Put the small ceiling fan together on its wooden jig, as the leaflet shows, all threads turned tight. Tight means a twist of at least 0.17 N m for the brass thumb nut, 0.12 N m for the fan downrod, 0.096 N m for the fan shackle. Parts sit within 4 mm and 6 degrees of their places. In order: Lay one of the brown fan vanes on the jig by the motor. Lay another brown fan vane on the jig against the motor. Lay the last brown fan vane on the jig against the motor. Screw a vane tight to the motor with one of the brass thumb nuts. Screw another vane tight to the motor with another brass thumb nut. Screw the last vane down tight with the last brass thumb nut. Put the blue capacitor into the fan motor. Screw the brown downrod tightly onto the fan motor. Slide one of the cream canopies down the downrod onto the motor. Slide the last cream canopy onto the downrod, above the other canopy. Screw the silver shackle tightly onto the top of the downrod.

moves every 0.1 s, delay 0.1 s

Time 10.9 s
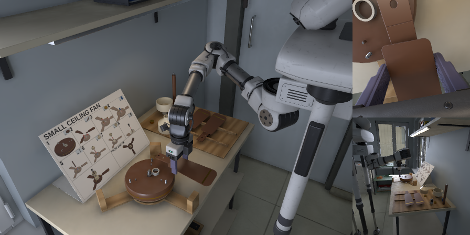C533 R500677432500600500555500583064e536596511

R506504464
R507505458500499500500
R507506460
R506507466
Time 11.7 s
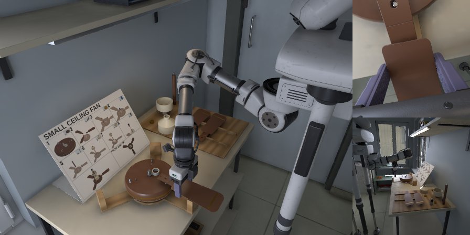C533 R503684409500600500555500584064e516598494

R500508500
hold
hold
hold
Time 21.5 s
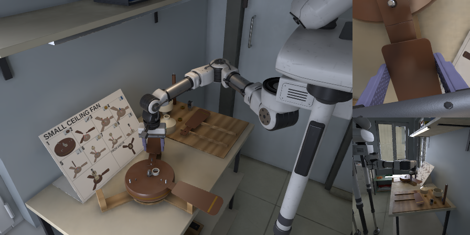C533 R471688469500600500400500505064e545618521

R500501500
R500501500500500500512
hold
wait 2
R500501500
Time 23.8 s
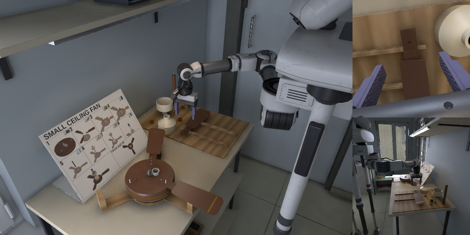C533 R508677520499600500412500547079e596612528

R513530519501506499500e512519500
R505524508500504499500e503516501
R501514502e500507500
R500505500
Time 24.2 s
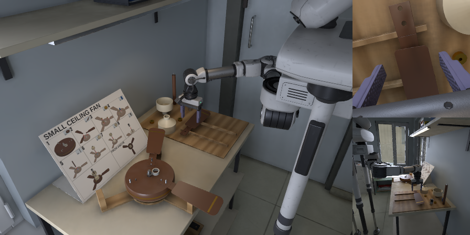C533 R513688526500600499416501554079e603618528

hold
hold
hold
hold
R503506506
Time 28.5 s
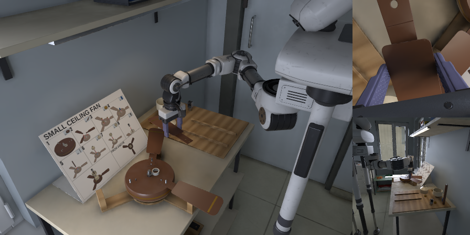C533 R489671473500600500434500425064e558611525

R460500458500466500500
R456500460499466500500
R454500461499465501500
R453500461500465501500
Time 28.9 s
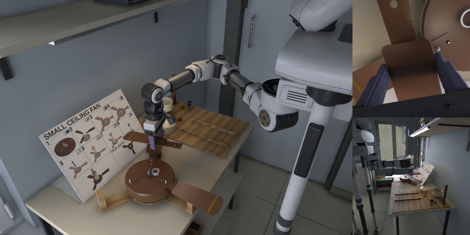C533 R471671457501600500479500402064e535613515

R453500462500465501500
R456502464500467501500
R461506469500470501500
R473513480500477501500
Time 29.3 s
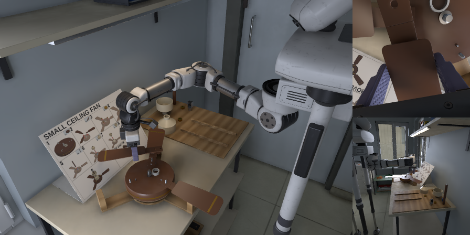C533 R454672443501600500523500403064e520615503

R486517491500486501500
R495512498500494501500
R499504501500498500500
hold
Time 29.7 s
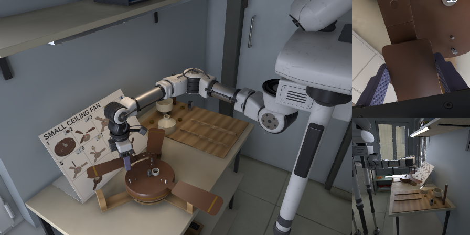C533 R446678438500600500546500411064e514618496

hold
hold
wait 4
R497500491
R493501480
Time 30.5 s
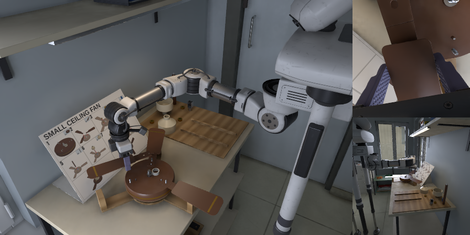C533 R446678438500600500546500411064e514618496

R489502469
R486503464500500501500
R485503461
R486503461
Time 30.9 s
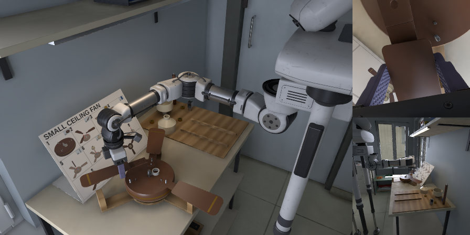C533 R441679427500600500546500411064e507619487

R488505468
R491508476
R495512488
R498514496
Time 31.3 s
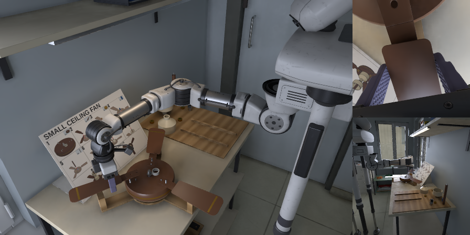C533 R435682413500600500546500411064e501621474

R499514500
R500512500
R500508500
hold
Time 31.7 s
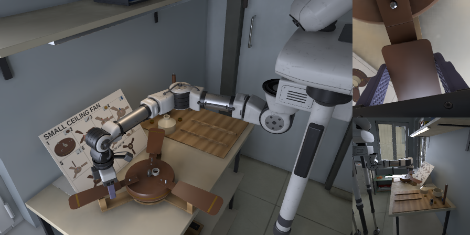C533 R435687412500600500546500411064e500623474

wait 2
R500500501
hold
R499500501
R499500500
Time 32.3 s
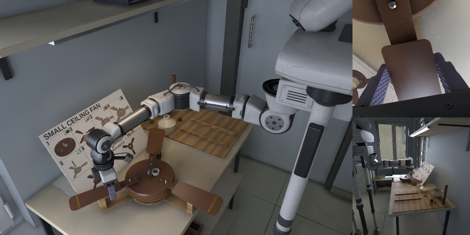C533 R435688412500600500546500411064e500623474

R500500499
R501500498
hold
R502499500
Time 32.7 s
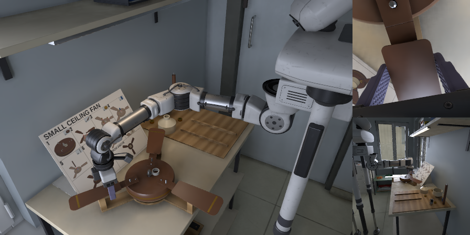C533 R435688412500600500546500411064e500623474

hold
R501500501
R501500502
hold
R500500502
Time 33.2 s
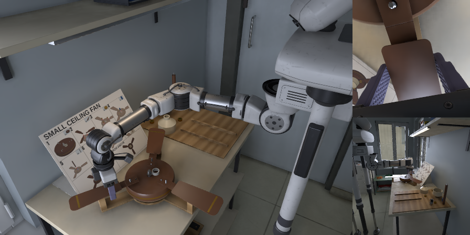C533 R435688412499600500546500411064e500623474

hold
R500499501
R501499500
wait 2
R500500501
R499500502
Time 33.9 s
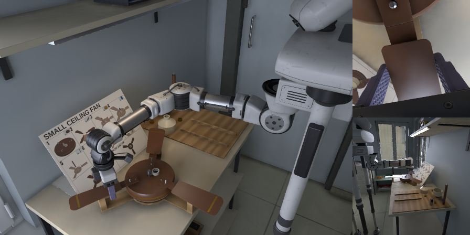C533 R435688413499600500546500411064e501623474

R499499501
R499499499
R499499498
R501500497
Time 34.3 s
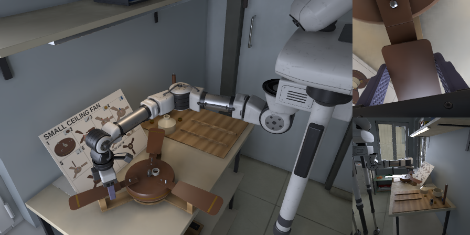C533 R435688413500600500546500411064e500623474

R502500498
R503499499
R503499501
hold
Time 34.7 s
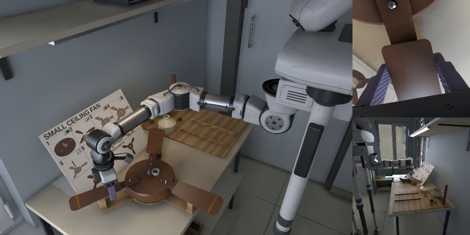C533 R435688412499600500547501412064e500623474

R502500502
R501500503
R500500503
R499500502
hold
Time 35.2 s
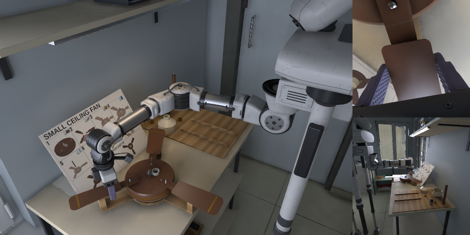C533 R435688413499600500546500411064e501623475

R501500499
hold
hold
hold
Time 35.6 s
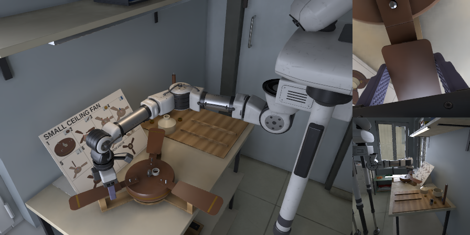C533 R435688413500600500546500411064e500623474

R500500500499500501500
R500500500498500502500
R500500500498500503500
R500500500499500503500
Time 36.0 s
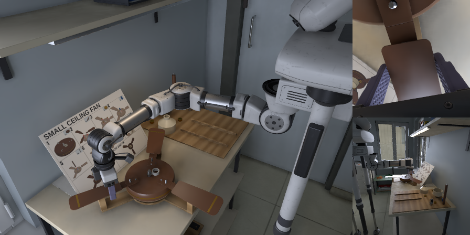C533 R435688412498600499546500411064e501624475

R500500500499500502500
hold
hold
R500500500500500500512
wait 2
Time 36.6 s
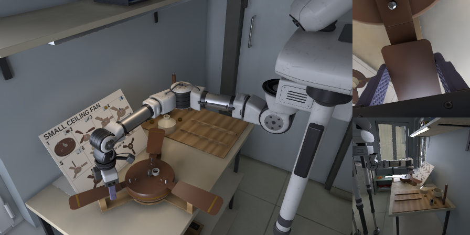C533 R435688412495600498546500411064e502624477

hold
hold
hold
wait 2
R501488500
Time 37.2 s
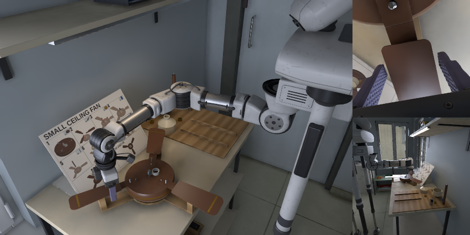C533 R435688412495600498546500411076e502624477

R502475501
R505461508500502500500
R509456517500505500494
R515465534500509500500e517485531
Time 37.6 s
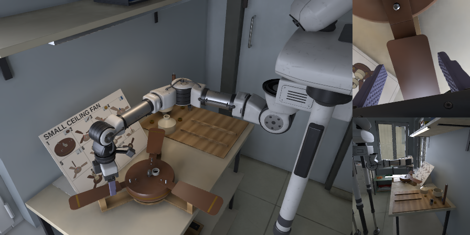C533 R436679414495600498545500411076e503619479

R522480549500513499489
R525494557500516499500
R526500559500516499495
R526503560500516499500
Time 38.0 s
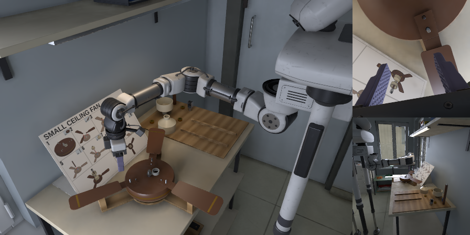C533 R445669431495600499529500404065e513614494

R526504560500517498496
R527505560500517498500
R527504559501516499496
R527503559501516499500
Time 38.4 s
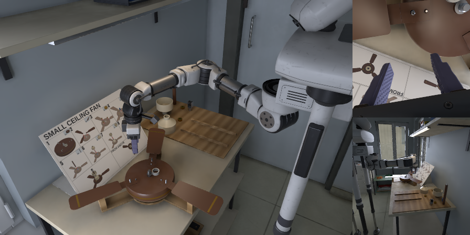C533 R457670456496600499505499400056e530614511

R526503559500516499497
R526504559500516499500
R526504559500516499497
R527503559500516499500
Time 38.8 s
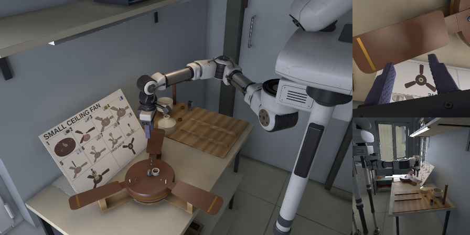C533 R469672481497600500482500402049e550614523

R527503559500516499500e543506514
R526504559500515499500e541507511
R526504559500515499497e539503508
R526503559500515499500
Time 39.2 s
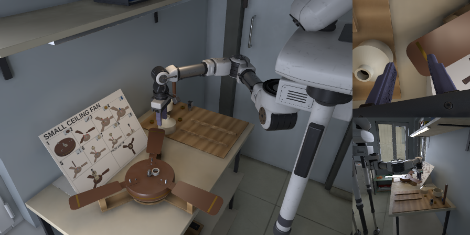C533 R481673505498600500460499408046e569616528

R527502559500515499500
R527504559500516499500
R526508557500516499497
R521519548500514499500
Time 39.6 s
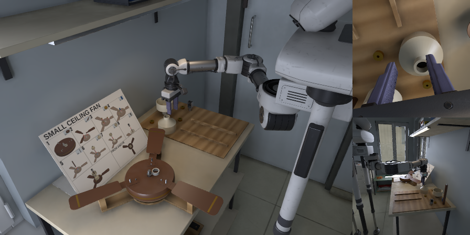C533 R493675529499600500440500420043e583617529

R516529536500512500500
R509530520500508500500
R503524508501505500500
R501513501
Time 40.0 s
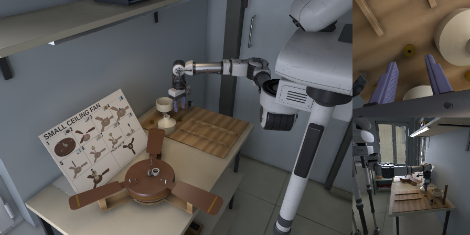C533 R500685545500600499427499432040e589622530

R500505500
R500500500
hold
hold
hold
